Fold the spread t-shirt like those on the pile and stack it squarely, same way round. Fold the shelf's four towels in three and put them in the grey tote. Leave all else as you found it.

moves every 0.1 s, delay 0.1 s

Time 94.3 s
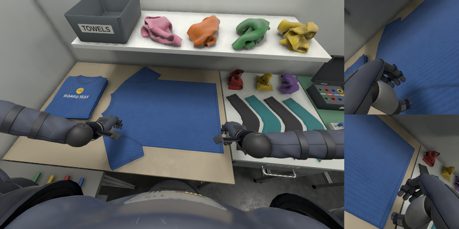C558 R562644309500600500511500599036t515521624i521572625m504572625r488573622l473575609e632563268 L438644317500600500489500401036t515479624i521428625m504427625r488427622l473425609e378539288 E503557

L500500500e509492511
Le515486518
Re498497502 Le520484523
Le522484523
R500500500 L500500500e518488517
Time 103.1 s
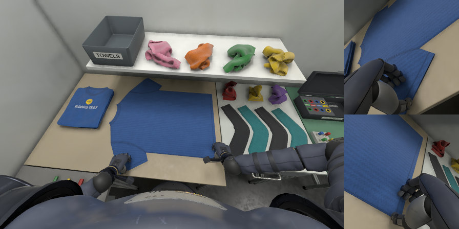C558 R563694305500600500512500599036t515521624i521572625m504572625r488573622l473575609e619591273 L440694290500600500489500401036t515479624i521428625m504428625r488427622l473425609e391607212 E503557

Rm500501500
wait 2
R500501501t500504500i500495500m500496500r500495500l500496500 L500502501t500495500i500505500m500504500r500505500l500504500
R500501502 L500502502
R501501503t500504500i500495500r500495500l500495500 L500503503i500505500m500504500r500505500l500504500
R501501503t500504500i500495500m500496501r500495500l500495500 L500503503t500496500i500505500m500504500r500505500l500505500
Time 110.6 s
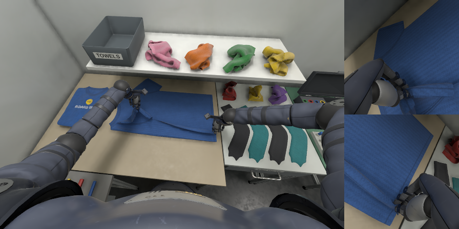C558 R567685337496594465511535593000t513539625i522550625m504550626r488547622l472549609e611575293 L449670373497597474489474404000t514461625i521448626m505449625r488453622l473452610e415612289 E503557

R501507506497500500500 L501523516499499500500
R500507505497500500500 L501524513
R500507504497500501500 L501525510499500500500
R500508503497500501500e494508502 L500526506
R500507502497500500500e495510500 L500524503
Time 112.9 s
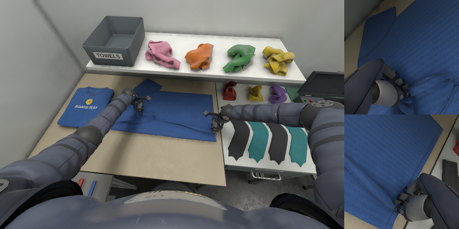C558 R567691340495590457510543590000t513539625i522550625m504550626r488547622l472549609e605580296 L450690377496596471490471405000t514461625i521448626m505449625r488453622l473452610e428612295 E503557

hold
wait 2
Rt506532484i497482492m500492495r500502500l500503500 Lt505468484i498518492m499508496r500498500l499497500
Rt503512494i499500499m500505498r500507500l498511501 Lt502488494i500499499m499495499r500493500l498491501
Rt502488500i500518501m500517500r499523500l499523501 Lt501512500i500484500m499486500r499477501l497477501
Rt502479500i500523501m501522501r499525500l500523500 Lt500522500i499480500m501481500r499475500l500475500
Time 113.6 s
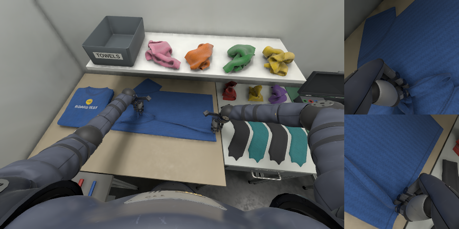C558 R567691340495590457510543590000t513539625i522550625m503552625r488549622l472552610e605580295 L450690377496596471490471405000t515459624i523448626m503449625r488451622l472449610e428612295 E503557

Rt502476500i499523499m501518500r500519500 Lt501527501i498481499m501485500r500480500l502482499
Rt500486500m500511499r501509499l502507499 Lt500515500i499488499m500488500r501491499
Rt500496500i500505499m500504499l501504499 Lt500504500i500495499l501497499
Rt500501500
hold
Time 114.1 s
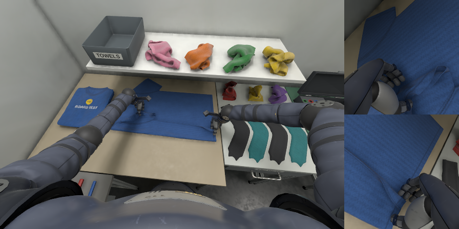C558 R567691340495590457510543590042t515518624i521575625m504575625r488574621l472575610e605580295 L450690377496596471490471405041t515482624i521425625m504427625r488426622l472424610e428612295 E503557

Rt500501500
hold
R500499500 L500499500
R500498500
R501498501 L499498500
R501497501 L499497501
R500497502 L500497502
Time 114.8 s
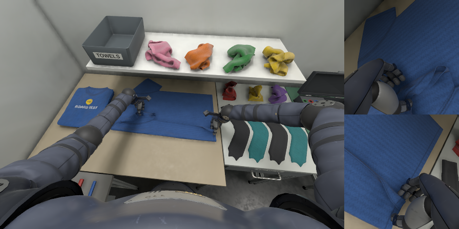C558 R567690340495590457510543590041t515519624i521575625m504575625r488575621l472577609e605580295 L450690377496596471490471405040t515481624i521425625m504426625r488426622l472423609e427612295 E503557

R500496503 L501496503
R500496503 L501495503
R500494504 L500494503
R500492504 L500492504
R500489504 L500489504
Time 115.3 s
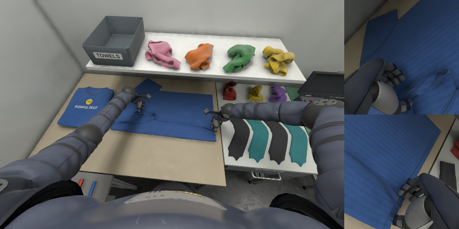C558 R567688342495590457511543590041t515519624i521575625m504575625r488575621l472577609e605579296 L450688379496596471490471405040t515481624i521425625m504426625r488426622l472423609e427611296 E503557

R500486503 L500486503
R500483500 L500483500
R500479498 L500480497
R500478494 L500478494
R499478492 L499478492
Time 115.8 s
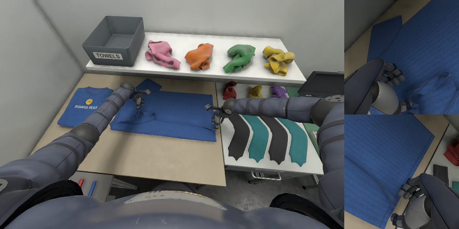C558 R567680343495590457511543590041t515519624i521575625m504575625r488575621l472577609e609574295 L450679379496596471490471405040t515481624i521425625m504426625r488426622l472423609e424610296 E503557

R499484493e507488498 L499484493e487499496
R499492497 L499493496
R500499499499500500500
hold
hold
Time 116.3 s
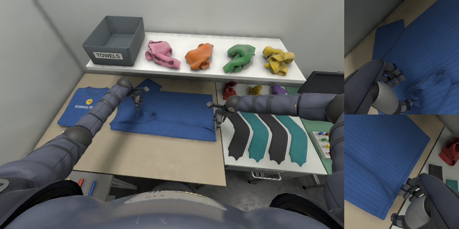C558 R567673340495590457511543590041t515519624i521575625m504575625r488575621l472577609e612569294 L450672377496596471490471405040t515481624i521425625m504426625r488426622l472423609e419610294 E503557

R499501496502500500500 L496500492
R498502491504500499500 L491501482502500499500
R497506485507500499500 L484505471503500499500i500501500
R495511481509500499500 L481509463504500499500
R495517480511500499500 L481516460505500500500
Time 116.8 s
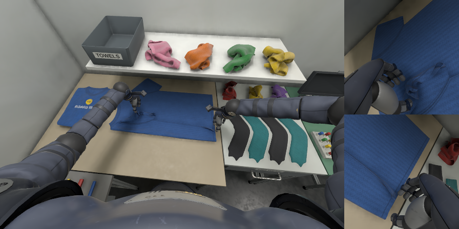C558 R566674338496592461511540591041t515519624i521575625m504575625r488575621l472577609e614570291 L447673372497596473489472404040t515481624i521425625m504426625r488426622l472423609e413613286 E503557

R495521482513500499500 L484522462506500500500
R497525486512500499500 L489527469505500499500
R498527490509500499500 L494529478505500499500
R499523495506500500500e495518495 L498527486504500499500
R499517498504500500500 L499521493
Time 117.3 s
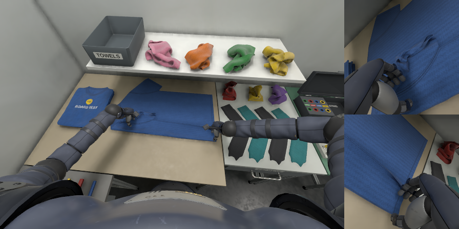C558 R564687330498598481512519598041t515519624i521575625m504575625r488575621l472577609e616582285 L438686353498599483489483402040t515481624i521426625m504426625r488426622l472423609e402618267 E503557

R500509501 L500511500501500500500
R501503503502500500500 L501504506501500500500
R501500506 L502500512502500500500
R501500508501500500500 L502500517502500500500
R501500511501500499500 L502500521502500500500
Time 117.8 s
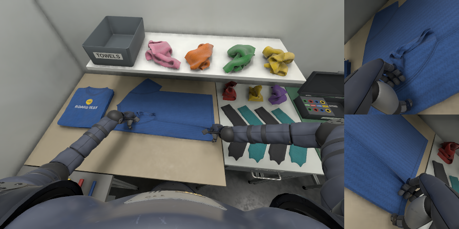C558 R564691330498599486512514598041t515519624i521575625m504575625r488575621l472577609e614585284 L439692354499599486489486402040t515481624i521426625m504426625r488426622l472423609e404619266 E503557

R501500512502500499500 L503500524502500500500
R501500512502500500500 L503501524503500500500
R501500512502500500500 L503500524503500500500
R502500512502500500500 L503500524503500500500
R501501512502500500500 L503500524503500500500
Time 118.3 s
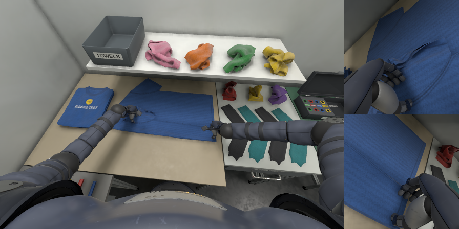C558 R565692337499599489512511599041t515519624i521575625m504575625r488575621l472577609e613586285 L440692366499600490489490401040t515481624i521426625m504426625r488426622l472423609e411619275 E503557

R501501512503500500500e496500505 L503501524503500500500
R501500511503500499500e496500504 L503500524
R502500512503500499500e497502502 L503500524502500500500
R501501512503500500500e496503502 L503500524503500500500
R501501511503500500500 L504500524503500499500
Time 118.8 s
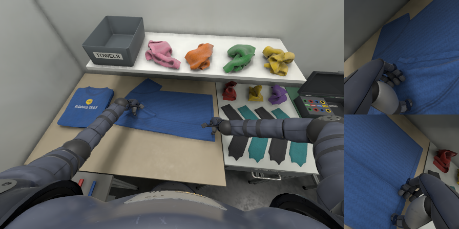C558 R566692343500600494512506599041t515519624i521575625m504575625r488575621l472577609e611586287 L442692380499600495489495401040t515481624i521426625m504426625r488426622l472423609e419617285 E503557

R501500511503500500500 L503499524503500500500m500499501
R501500511503500500500 L502500522502500500500
R501500510503500500500 L503501519502500500500
R501500507 L502500514
R500499505501500500500 L501499509502500500500m500499500
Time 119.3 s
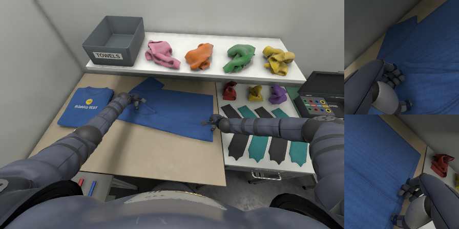C558 R566692349500600499512501599041t515519624i521575625m504575625r488575621l472577609e609588288 L444692391500600499489499401040t515481624i521426625m504426625r488426622l472423609e428611297 E503557

R500493507503500499500 L500492508504500500500
R501485510506500499500 L501485507505500499500m500498500
R501475511507500499500 L501476504506500499500m500499500
R501471510506500499500e509488499 L501472500506500500500
R501480506504500500500e506489501 L501480498504500500500m500501500
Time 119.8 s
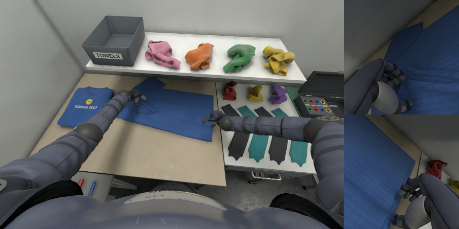C558 R567688353501600505512495599041t515519624i521575625m504575625r488575621l472577609e610586287 L445688396501600505489505401040t515481624i521426625m504425626r488426622l472423609e427611296 E503557

R501493501e503495500
hold
hold
hold
L500499500
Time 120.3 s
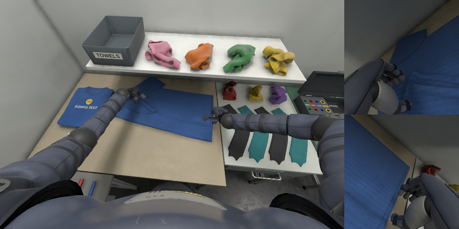C558 R567681356501599510512490599041t515519624i521575625m504575625r488575621l472577609e612584287 L445681396501600510489510401040t515481624i521426625m504426626r488426622l472423609e423612293 E503557

hold
hold
L501500500
hold
hold
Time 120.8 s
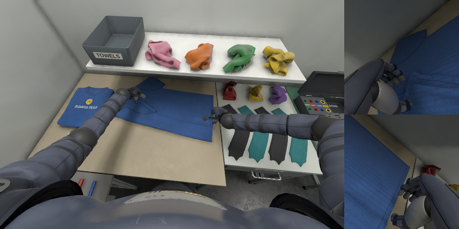C558 R567681356501599510512490599041t515519624i521575625m504575625r488575621l472577609e612584287 L445681396501600510489510401040t515481624i521426625m504426626r488426622l472423609e423612293 E503557

hold
R497500493499501500500 L492500494500501500500
R494500484498502500500 L483500488499502500500
R491500474497503500500 L472500480497503500500
R489501468496504500500 L465500474496504500500
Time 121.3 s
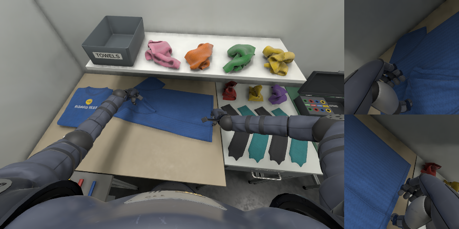C558 R565681351501600508514492599041t515519624i521575625m504575625r488575621l472577609e612584286 L440681393501600508487509401040t515481624i521426625m504426626r488426622l472423609e420613291 E503557

R488503466495505501500e502503496 L463503471495504501500e464495481
R488506470495505501500 L466505472495505501500e469493483
R490513478496505500500 L474512476496505500500
R493520485498504500500 L482519482497504500500
R496521491 L489521488498503500500
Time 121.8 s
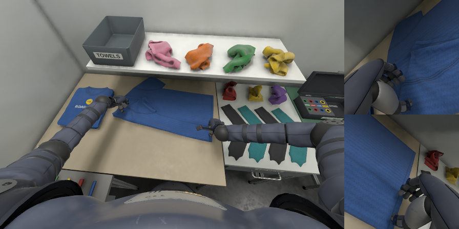C558 R560684337501600501522499598041t515519624i521575625m504575625r488575621l472577609e613587285 L424684380500600501479501402040t515481624i521426625m504426626r488426622l472423609e404611282 E503557

R498517496500501500500 L494519493
R499512499 L498514497500501500500
R500509500 L500509499
R500506500 L500505500
R500505500 L500504500
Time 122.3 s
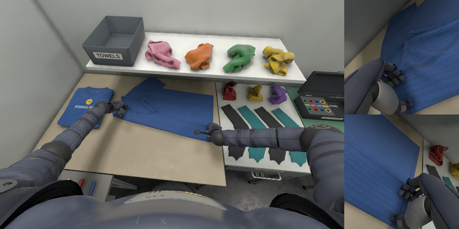C558 R558693334501600500524499597041t515519624i521575625m504575625r488575621l472577609e609593284 L421693376500600500476500403040t515481624i521426625m504426626r488426622l472423609e405612281 E503557

L501503500
hold
L500502500
Ri499500500 Li499499501
R500501499 L500502499
R500501497 L500501496
R500501495i500499500 L499502493i500499500
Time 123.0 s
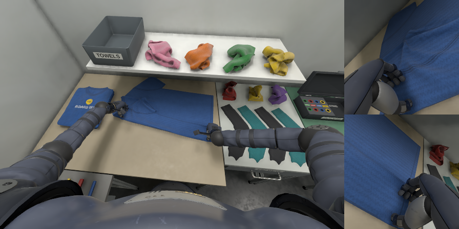C558 R558693335501600500524499597040t515520624i521575625m504575625r488575621l472577609e608594284 L421693376500600500476500403040t515481624i521426626m504426625r488426622l472423609e405612281 E503557

R499501492 L498502488500499500500
R499501489500499500500e502499499 L497502483
R499501486 L496502479500499500500
R498501484500498500500t500498501m500499501 L496502477499498500500
R497501484 L496502476m501500499
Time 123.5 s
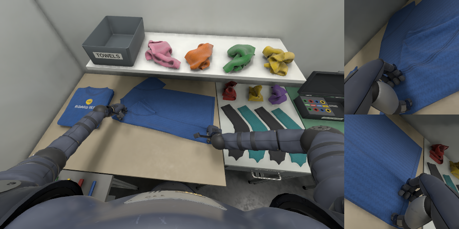C558 R558693330501600501523499597040t515520624i521574625m504575625r488575621l472577609e610594283 L420693370500600501477501403040t515480624i521425626m504425626r488426622l472423609e401613274 E503557

R498501484 L496502476499499500500
R498501483499499500500 L496502476500498500500t500502500i501501499
R498501483499498500500 L496502476
R498501484500498500500 L496501476t500502501
R498501484500498500500t500499499m500500499e503501496 L496501476499499500500i500501500m499500501
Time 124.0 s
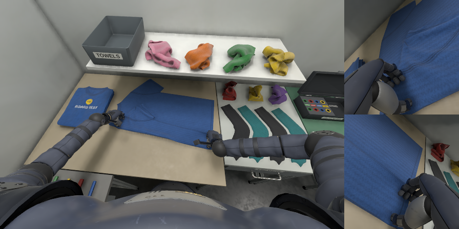C558 R556693323500600500521500598040t515519625i521574625m504574626r488575621l472577609e612595280 L418693359500600501480501402040t515480624i521425625m505425625r488426622l472423609e395614263 E503557

R498501483e502501497 L496502476499498500500t500498500r500504500l500504500
R498501484500499500500m499500499e502501496 L496502476t501492499i499503500m499501500l500505500
R498501484500498500500 L496502476500498500500m500502500r500505500
R498501484t499499500i501500500 L496502476t500496499l500503500
R498501484500499500500 L496501476m500502500r500502500l500502500
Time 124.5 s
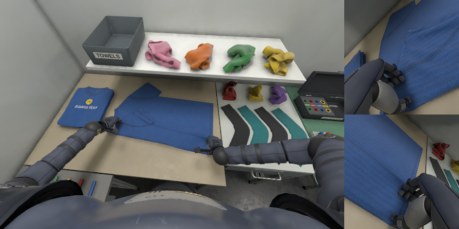C558 R555693313500600500518500598040t515519624i521574625m504574625r488575621l472577609e613595277 L416693346500600500483500401032t516474624i521428625m504425625r488430622l472428609e390613252 E503557

R498501484500499500500m501500500 L496501476499499500500t499502500m500502500r500502500l500502500
R497501484500498500500m501500501 L496501477499498500500t500503501
R498501484 L496502477
R498500484500499500500t500499501e502501497 L496501477500498500500
R498500485500498500500i499500500 L496501476l500501500
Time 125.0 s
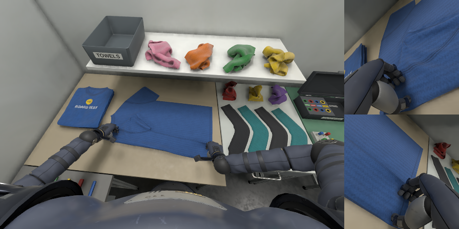C558 R554693305500600501515499599040t515519624i522574625m504574625r488575621l472577609e614597273 L414693334500600500485500401031t515474624i521428625m504427625r488432622l472430609e387611241 E503557

R498501485 L497502476
R498501485499499500500 L496501477499499500500t500502500r500501500
R498501486499499500500 L496501478499498500500
R498501488500499500500t500498500 L497502481500498500500
R499501491500499500500 L498502486
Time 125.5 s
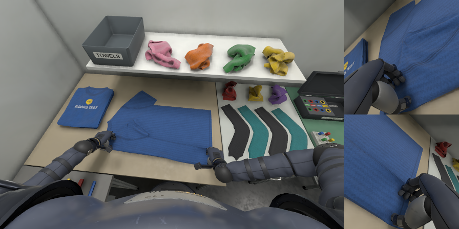C558 R553693298500600500513500599040t515519625i521575625m504574626r488575621l472577609e615598271 L412693323500600500487500401032t515475624i521428625m504427625r488433622l472431609e385608231 E503557

R499501493500499500500 L499501490
L499501494
hold
hold
Rm500501500
R500500500t500501500m500499500r500497500l500497500
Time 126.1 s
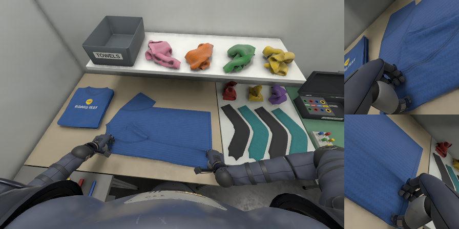C558 R552693294500600500512500599041t515519625i521575625m504574626r488575621l472577609e615599270 L411693318500600500489500401033t515475624i521428625m504427625r488433622l472431609e385607227 E503557

R499495501t501508499i500496500m500498500r500494500l500494500 L500500499r500498500l500499500
R497489503t501514497i500493499m500496499e501495505 L500497499t500502501i500499501r500496500l500496500
R494484505t501518496i500490498m500494498r500496500l500496500e500494507 L500493500t500503501r500494500l500494500
R491484506t499496501i500501500m499500500r500503500l500503500e499496507 L500490501
R485489508t499490502m500502501e493501509 L500489502
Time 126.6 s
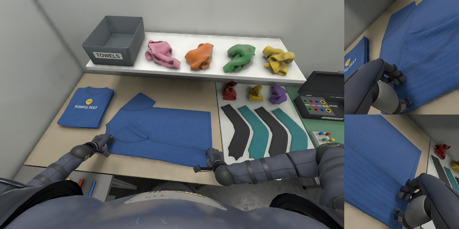C558 R551688295500600500512500599020t516533622i521567624m504570624r488569621l472571609e616597271 L411691318500600500489500401035t515478625i521427626m504428625r488429622l472427609e384606226 E503557

R479496509m500503501e486507512 L500489502
R475500510e482510513 L500492502
R483500506 L500497501
R494500501499500500500
hold
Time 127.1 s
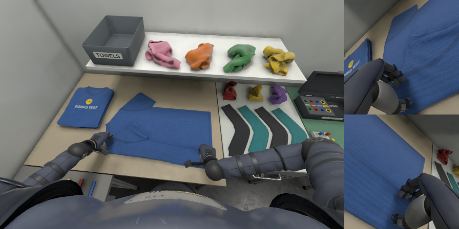C558 R542686299501600500512500599036t515521624i521572625m504572625r488573621l472575609e610600277 L411687318500600500489500401035t515478625i521427626m504428625r488427622l472425609e383604226 E503557

hold
R493500501 L500500502
R484500503 L500500505
R473500505 L500500508
R464500507e471513514 L500500510
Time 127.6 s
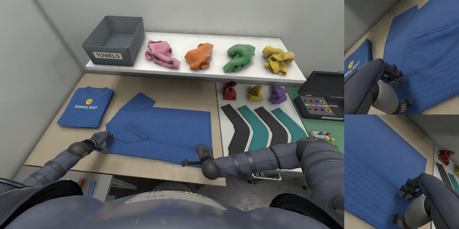C558 R537686300500600499512501599036t515521624i521572625m504572625r488573621l472575609e607601278 L411687320500600500489500401035t515478625i521427626m504428625r488427622l472425609e383604227 E503557

R458500509e464514517 L501500512499500500500
R454500512e461514516 L501500513
R455500512499500500500e461513513 L501500513
R456500512e462510511 L500500512499500500500
R459500512e463508509 L500500511
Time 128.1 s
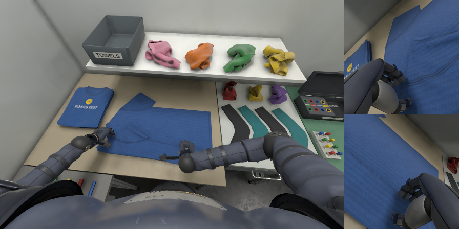C558 R514686306500600498512502599036t515521624i521572625m504572625r488573621l472575609e589608286 L412687326500600499489499401035t515478625i521427626m504428625r488427622l472425609e383606233 E503557

R461500513e464506508 L501500510
R463500514e466504507 L501500510
R464500515499499501500e467502505 L501499510499500500500
R466500514e468501504 L501500509
R467500514e468501503 L501501508
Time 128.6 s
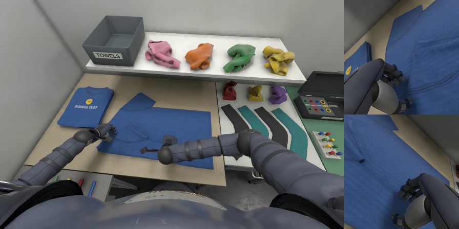C558 R493687314500600497511503599036t515521624i521572625m504572625r488573621l472575609e569612290 L412687332500600497489497401035t515478625i521427626m504428625r488427622l472425609e384608238 E503557

R469500514e469500503 L501502508
R471501515 L501504507
R474504514e474503495 L501507506
R479507512e478508489 L501508505
R486510509e484510486 L500506504
